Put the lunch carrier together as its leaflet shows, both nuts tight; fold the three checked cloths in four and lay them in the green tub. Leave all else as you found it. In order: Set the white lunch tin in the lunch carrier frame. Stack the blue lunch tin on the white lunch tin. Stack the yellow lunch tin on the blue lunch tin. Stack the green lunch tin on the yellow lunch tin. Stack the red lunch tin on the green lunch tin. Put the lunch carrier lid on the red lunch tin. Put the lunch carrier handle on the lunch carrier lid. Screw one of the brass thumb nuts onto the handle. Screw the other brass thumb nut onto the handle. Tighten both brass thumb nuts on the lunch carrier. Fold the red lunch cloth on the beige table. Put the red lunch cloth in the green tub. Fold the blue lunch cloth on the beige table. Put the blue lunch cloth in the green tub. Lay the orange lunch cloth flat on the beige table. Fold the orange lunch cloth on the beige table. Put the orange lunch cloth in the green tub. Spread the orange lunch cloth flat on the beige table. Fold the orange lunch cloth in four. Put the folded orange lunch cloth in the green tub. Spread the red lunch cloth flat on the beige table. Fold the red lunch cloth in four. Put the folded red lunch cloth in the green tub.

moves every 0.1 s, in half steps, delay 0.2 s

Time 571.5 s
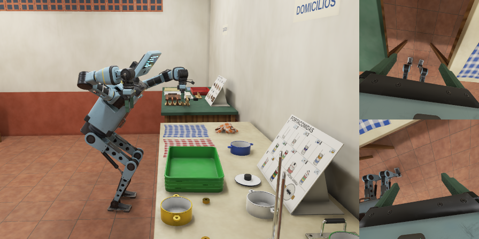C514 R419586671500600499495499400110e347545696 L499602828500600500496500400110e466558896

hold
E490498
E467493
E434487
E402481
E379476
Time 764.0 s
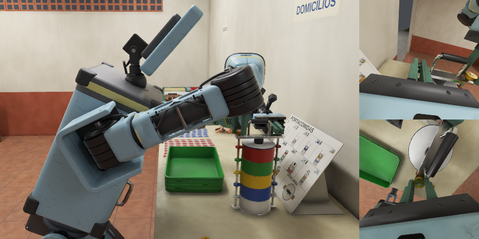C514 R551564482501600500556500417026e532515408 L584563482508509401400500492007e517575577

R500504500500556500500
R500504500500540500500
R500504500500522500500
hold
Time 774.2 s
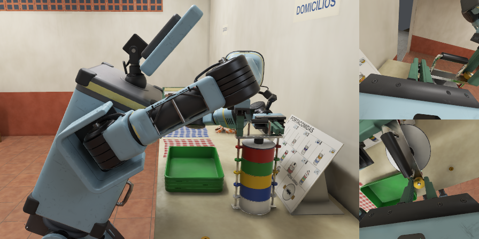C514 R551565482500600500480500402027e530511408 L584563482508509401400500492007e517575577

R500504500498592500500
R500504500498572500500
R500504500500534500500e494488506
hold
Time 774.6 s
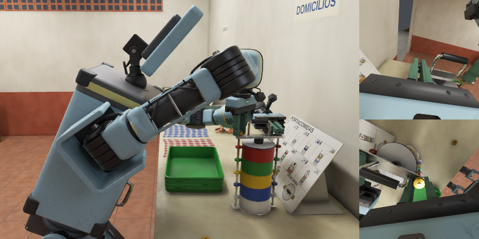C514 R551565482501600500420500440027e527506409 L584563482508509401400500492007e517575577

hold
hold
R500502500500500502500
R500502500500500502510
R500502500500500500508
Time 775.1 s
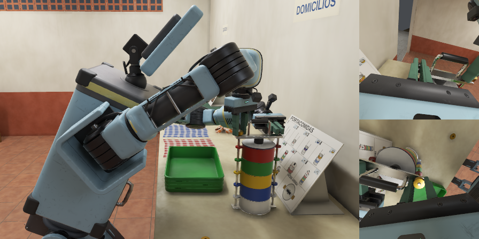C514 R551565482501600500418500443027e526505410 L584563482508509401400500492007e517575577

hold
hold
R502498500500494502500
R502500500500460502500
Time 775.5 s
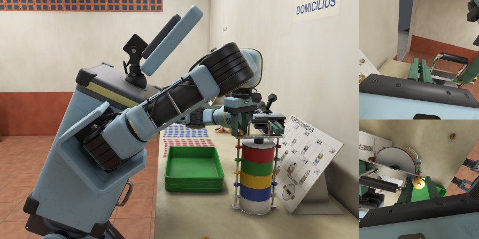C514 R551565482501600500418501443035e526505410 L584563482508509401400500492007e517575577

R500500500500426500500
R500500500500412500500e510518495
R500500500500408500500
R502500500500408500500
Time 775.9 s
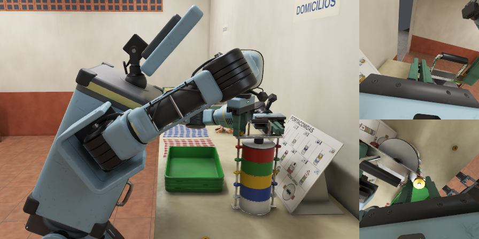C514 R551565482500600500452500412035e529508409 L584563482508509401400500492007e517575578

R502500500500408500500e512522499
R500500500500408500500
R500500500502408500500
R500502500500408502500e510522499
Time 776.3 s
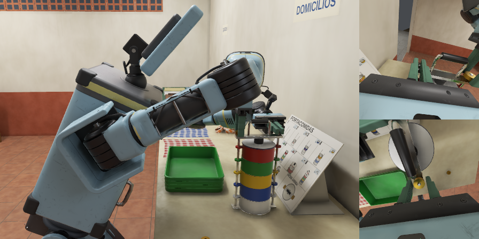C514 R551564482501600500519499402035e531513408 L584563482508509401400500492007e517575577

R500500500500408500500
R500500502500408500500e506514500
R500502500500414500500
R500500500500446500500
